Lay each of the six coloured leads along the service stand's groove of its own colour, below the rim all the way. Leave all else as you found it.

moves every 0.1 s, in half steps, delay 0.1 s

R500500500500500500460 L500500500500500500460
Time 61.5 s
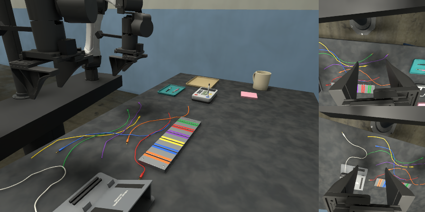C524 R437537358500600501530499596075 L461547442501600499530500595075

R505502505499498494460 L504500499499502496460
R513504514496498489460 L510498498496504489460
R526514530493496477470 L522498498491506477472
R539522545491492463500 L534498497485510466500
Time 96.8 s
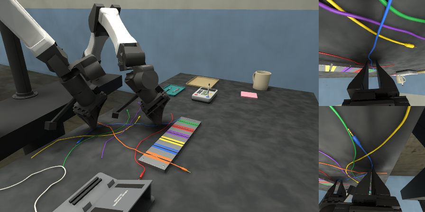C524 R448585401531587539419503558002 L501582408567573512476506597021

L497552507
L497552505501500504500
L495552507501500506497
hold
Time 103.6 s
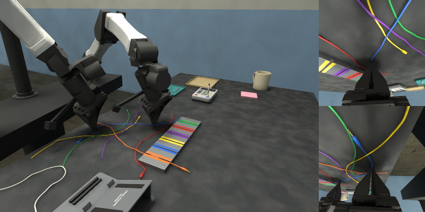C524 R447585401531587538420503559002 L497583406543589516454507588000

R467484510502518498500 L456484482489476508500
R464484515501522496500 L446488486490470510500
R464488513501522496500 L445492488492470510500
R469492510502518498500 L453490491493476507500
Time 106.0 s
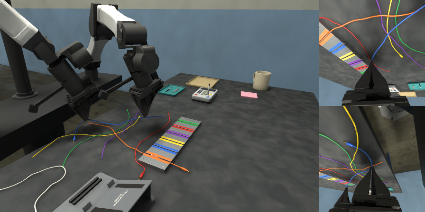C524 R443576401545586522455501589002 L492568394545589502448525582000

R573498465507576503500 L576492420462550473500
R575504465506578501500 L578514418461552477500
R571512468506574501500 L583514413457548478500
R564520473507568503500 L581518413457544478500
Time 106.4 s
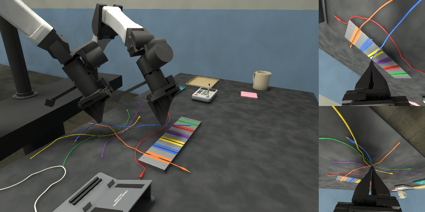C524 R456576395551586502503495600002 L506566378554575463484553583000

R551526480505556505500 L577526426462536481500
R532532486504546509500 L574530443466528484500
R512532489502532512500 L566522463475518489500
R497530494503518514500 L555510479484508489500
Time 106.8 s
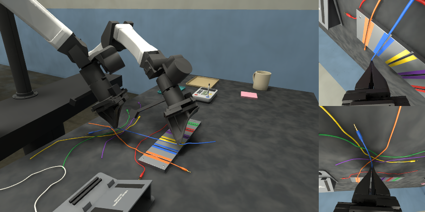C524 R469578391551585487539490591002 L517572364546559434509571569000

R484524499501506514500 L543494490
L536488499
L535482501492494491500
R471520506501498514500 L535482501
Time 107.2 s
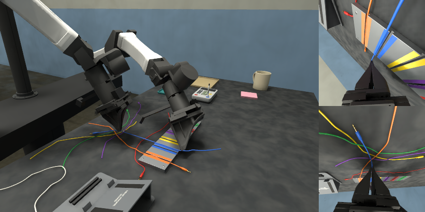C524 R471579390550585484545490589002 L518574362543556430512574567000

hold
hold
hold
R471520508
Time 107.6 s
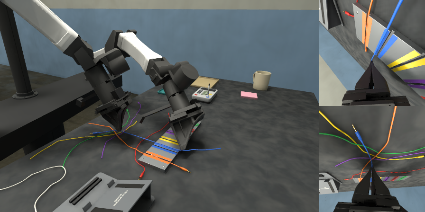C524 R471579390550585484545490589002 L518574362543556429512574566000

hold
hold
hold
hold
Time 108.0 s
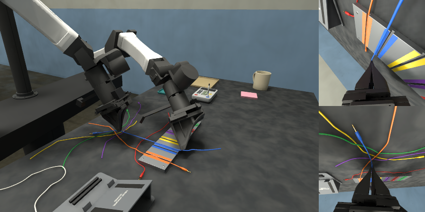C524 R471580390550585484545490589002 L518574362543556429512574566000

hold
hold
R474518511 L534496508496492491500
R476520513502496512500 L533506512497492493500
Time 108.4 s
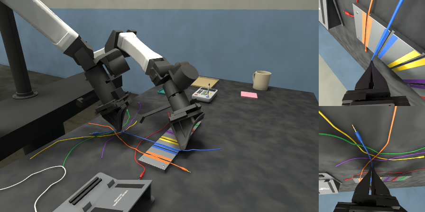C524 R471580390550585484545490588002 L518574362543556429512574566000

R474522513 L533512514
R472526512501494514500 L533514514
R467534508 L533512510
R462538503499494516500 L532508506
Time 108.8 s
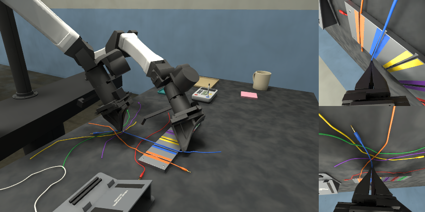C524 R472580390550585484545490589002 L519577363543557430512574567000

R464536503 L535502503494494489500
R464536503 L538496499
R464538501501494518500 L536500499494492489500
R461540499 L534504497
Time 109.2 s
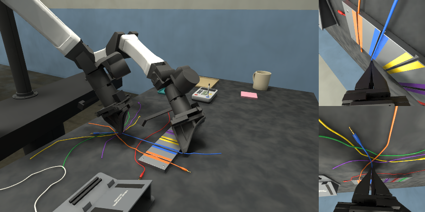C524 R472582390551584484545489589002 L520578363543556429513574566000

R460538502 L534502497
R460534506 L533504500
hold
hold
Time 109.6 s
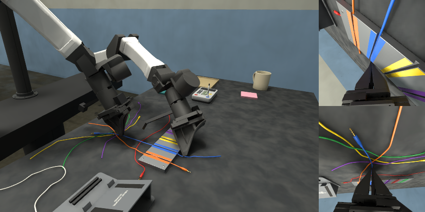C524 R473584390551585484545489589002 L520580362543556429513574566000

hold
L533490500
hold
hold
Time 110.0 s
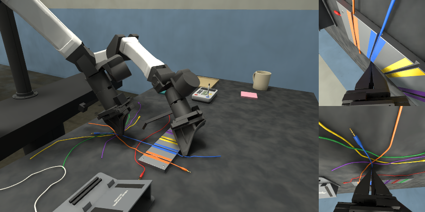C524 R473584390551585484545489589002 L520580362543555429513574566000

hold
hold
hold
hold
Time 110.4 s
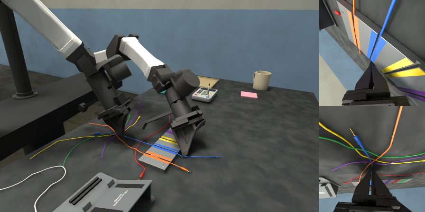C524 R473584390551585484545489589002 L520580362543555428513575565000

hold
R473518505500496512500 L523492502497494494500
R485510505501498506500 L513494504499496496500
R487510505 L513496504499496496500
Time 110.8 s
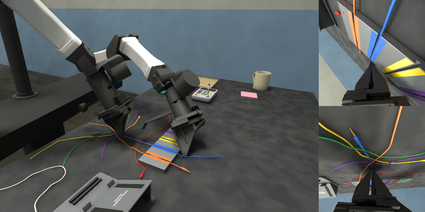C524 R473584390551585484545489589002 L520580362542555428513575565000

R485510505501498506512 L513496506499496496512
R489508504 L511498506
R493506503501498504500 L507500505500496498500
R494504503 L504510509504498501500
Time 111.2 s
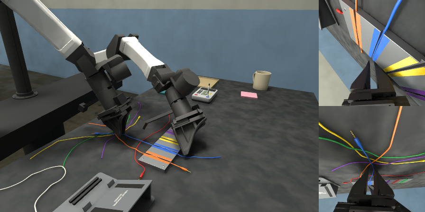C524 R473584390551585484545490589014 L520579361543553427514576564012

L504508511
hold
hold
L504508509
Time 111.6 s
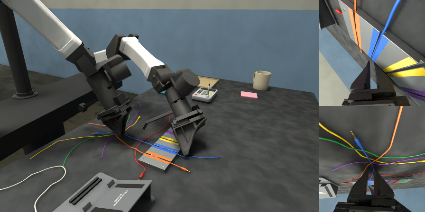C524 R473584390551585484545490589014 L520579361543554427514576564012

hold
hold
hold
hold
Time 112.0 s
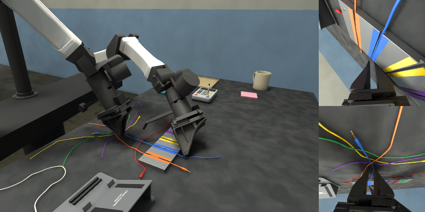C524 R473584390551585484545490589014 L520579361543554427514576564012

hold
R494508503500498502504
R497512505
R499512506
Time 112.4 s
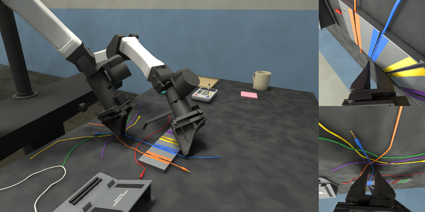C524 R473584390551584484545490589018 L520579361543554427514576564012

R502512508500500502500
R502512510
R504512509
R504512509502500500497
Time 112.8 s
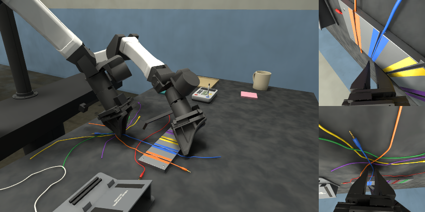C524 R473584390551584483546490588018 L520579361543554427514576564012

R504514509502500500496
hold
R499514506502498502497
hold
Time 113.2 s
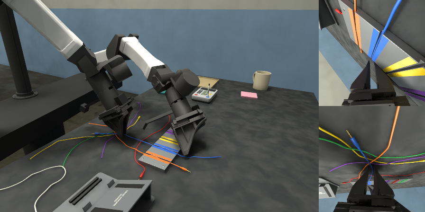C524 R474584390552584483546490588011 L520579361543554427514576564012

R497514507500500502497
hold
R496512503501500504497
hold
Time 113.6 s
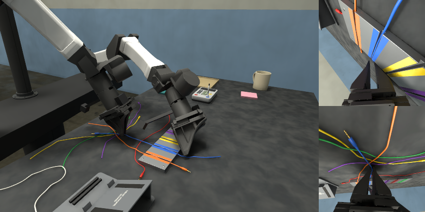C524 R474584391552584484545489588006 L520579362543554427514576564012

R497512505
hold
hold
hold
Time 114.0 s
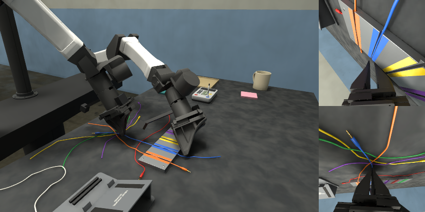C524 R474584391552584484546489588001 L520579362543554427514576564012

hold
L507506507502498500500
R494512503501498504500 L511504504500498498500
R491516504501498506500 L517500505499496496500
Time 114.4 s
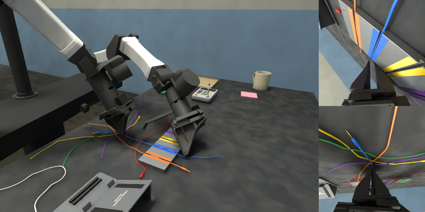C524 R474584391552584484546489588001 L520579362543554427514576564012

R486520503500498508500 L523498504499494494500
R482522501500498510500 L527492503497492493500
R476526503500498512500 L531488500496492491500
R472530501501496514500 L533486502496494491500
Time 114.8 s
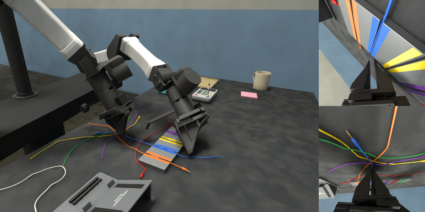C524 R474585391552584484545489588001 L524577362547551428514576563012

R468532502499496516500 L533484502494494491500
R462536501500496518500 L533486504495492493500
R457538500500496520500 L529492504497492493500
R453540501498496523500 L525494503497494494500
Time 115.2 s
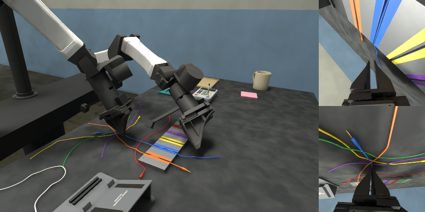C524 R474585391552584484545489589001 L528574363552547428516577562012

R451542501 L519498502497496496500
R455540501498496521500 L506508499500500500500
R459536500500496518500 L491524498503504506500
R467532498499498515500 L479540496506508511500
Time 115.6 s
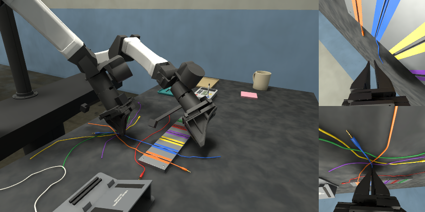C524 R474585391551584484545489589001 L530572362554545428517578561012

R475528497498498513500 L464550493509512517500
R479526498498498511500 L466546492511512516500
R482526500500498508500 L472536493509510513500
L478530494
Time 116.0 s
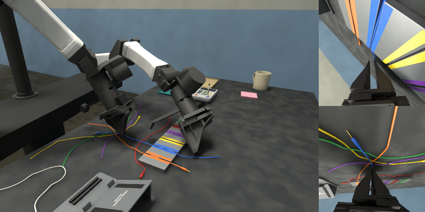C524 R474584391552584484545489589001 L526577361545552427514576563012

R482526500
hold
hold
R487516498499500506500 L498506498500500502500
R493508497499500504500 L500500498500500500500
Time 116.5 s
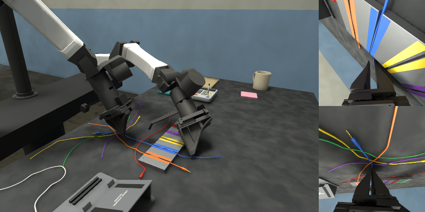C524 R474584391552584484545489588001 L524578361544553427514576564012

R494508499 L498502498
R494508501501500504512
R496506501500500502500
R496504503
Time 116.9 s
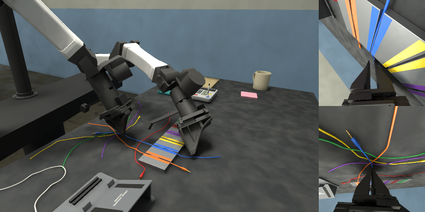C524 R475584391552584484546488588011 L524578361544553427514576564012

hold
hold
hold
hold
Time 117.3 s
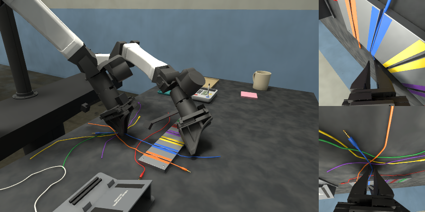C524 R475584391552584485545488588013 L524578361544553427514576564012

hold
hold
hold
R495490497498500502500 L498490500
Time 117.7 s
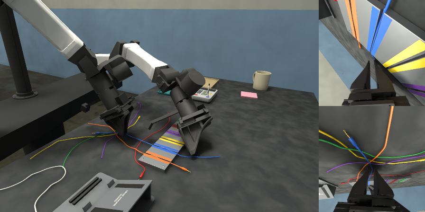C524 R475584391552584485545488588013 L524578361544553427514576564012

R498476498498498500500 L497478505
R498460498498494500500 L505462517501492504500
R502450498498490500500 L519440535500484508500
R507458503499480504500 L544428559499468515500
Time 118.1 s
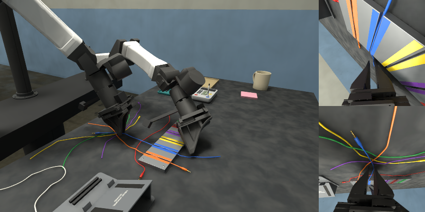C524 R473582390550585484544491589013 L525577363544555430510575565012

R511476502498470511500 L565424583498454521500
R516486497494460513500 L574440608498438529500
R520492496494452513500 L571452625499428535500
R520498496493442516500 L557468636502420540500
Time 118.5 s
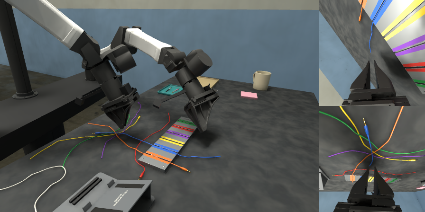C524 R475577391548587493524495597013 L537567380555563446476575562012

R519500494493434516508 L541478639504416542509
R527496493494428513500 L520482635508414539500
R531492492498424511500 L496482625511418537500
R537488491499422504500 L464488607519434535500
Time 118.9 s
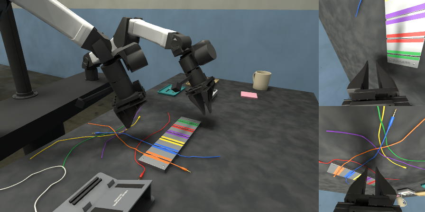C524 R480575390540591509479499598021 L543566405555581481428558538021

R539488490502420500500 L433492586525454536500
R539490490503424495500 L413492568528478537500
R537492493505432495500 L405490557527494535500
R532492496505444493500 L412488548525500532500
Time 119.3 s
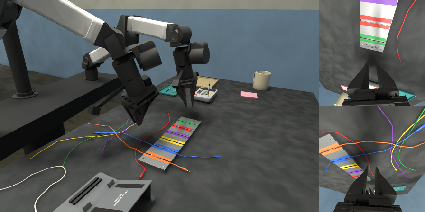C524 R487572388532590529432500574021 L528569422531594511407528524021

R526494497505456493500 L425488541521502526500
R516498497505470495500 L447486531516502517500
R512502498504480497500 L467482519508500509500
R506504499 L483482509
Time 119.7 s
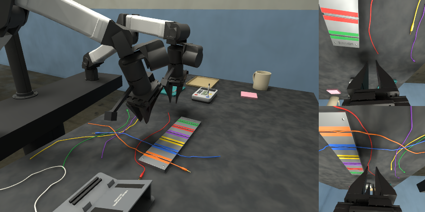C524 R492570388527588540415502553021 L515570430515596523404508528021

hold
L498488500
hold
R500508498 L500490498
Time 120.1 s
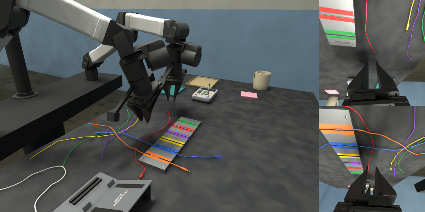C524 R492570388527588540414503551021 L514569431513596524404506527021

R499518494500502502500 L500496498501502496500
R496532491501506504500 L498506498505502493500
R493554487499508504500 L493522497507502493500
R491568487499510504500 L489538498509502492500
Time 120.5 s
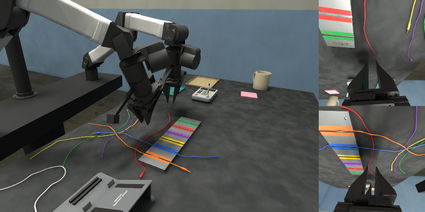C524 R492572387528587540415503552021 L513572431515595527404507528021

R492570489499510504500 L489550498509500496500
R495560493 L492554500508500498500
R497546494 L498542498
R497536493 L496538503
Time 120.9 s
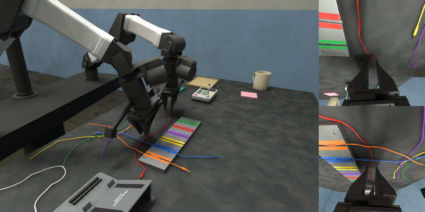C524 R492581386528588539417502556021 L511580431516594531405507529021

R497530493 L495532505
R495526493 L494524503
R495526493 L496520503
R495526493 L497520505
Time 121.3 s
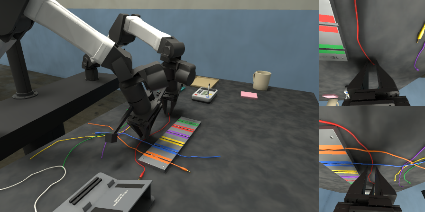C524 R492584386529588539417502556021 L511584431516594531405507529021

R495524495 L496522503
R495524495 L495526505
R495526493 L495528505
R495528493 L495530505
R495528495498502502497 L495530507505500503497
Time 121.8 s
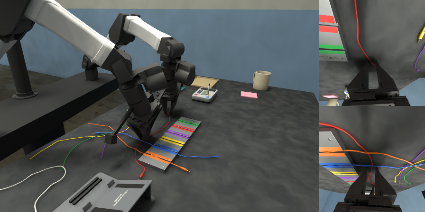C524 R492585386529588539417502556021 L511585430517594531405508529021

R493530495
R493530493499502504497 L495530505505500503497
hold
R491530496499502504497 L497530507502500502497
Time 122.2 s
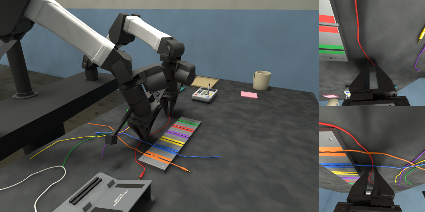C524 R492585386530587539417503556015 L511585430517594531405507530015

hold
R489530494499502506497 L493530503505500503497
hold
R489530494497500505497 L497530507505500503497
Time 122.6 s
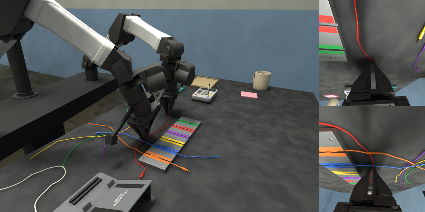C524 R492585386530587539418503557008 L511585431517594531405508530009

hold
L496530503503500504497
hold
hold
